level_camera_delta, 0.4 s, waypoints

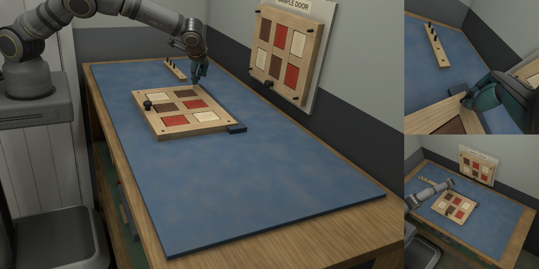R 5 425 1125, -18 98 5, 60 7 80, 0, tips 12 28 104, 14 44 105, 5 37 56. Base. Camera 482, 3 49 87, 100 -6 0

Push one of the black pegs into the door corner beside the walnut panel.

R500505500500500500500t501505499i500496499m500500500 B500500500
